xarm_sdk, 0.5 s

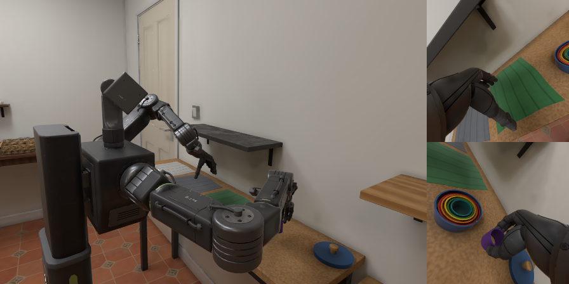R 455 -362 91, 0 0 -100, 90 43 0, 35, tips 14 17 104, 17 65 106, 4 65 105, -10 59 102, -23 61 92. L 415 -24 171, 0 0 -100, -100 0 0, 81, tips 13 10 103, 18 -89 104, 3 -90 105, -11 -90 102, -24 -88 86. Base. Camera -204 -803 519, 63 75 -20, 77 -64 3
right.set_servo_cartesian([455.4, -362.4, 91.4, -179.9, 0.1, 115.7])
right.set_gripper_position(373)
right.move_thumb(13.6, 16.8, 104.2)
right.move_index(17.4, 64.7, 105.6)
right.move_middle(3.6, 64.9, 104.9)
right.move_ring(-10.3, 59.5, 102.3)
right.move_little(-23.0, 61.3, 91.7)
left.set_servo_cartesian([414.9, -23.6, 171.2, 179.9, 0.1, -90.0])
left.set_gripper_position(850)
left.move_thumb(12.6, 10.4, 103.3)
left.move_index(17.7, -89.1, 104.2)
left.move_middle(3.4, -89.6, 105.2)
left.move_ring(-10.5, -90.1, 102.1)
left.move_little(-23.7, -87.9, 85.7)
base.move(0.0, 0.0, 0.0)

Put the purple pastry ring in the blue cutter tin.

right.set_servo_cartesian([449.7, -288.6, 89.6, -180.0, -0.1, 115.8])
right.set_gripper_position(215)
right.move_thumb(12.6, 22.8, 103.2)
right.move_index(17.8, 60.2, 104.4)
right.move_middle(3.6, 63.5, 104.3)
right.move_ring(-10.4, 59.4, 102.3)
right.move_little(-22.9, 61.1, 91.7)
left.set_servo_cartesian([414.8, -23.7, 171.2, 180.0, 0.1, -90.0])
base.move(0.2, 0.1, 0.0)
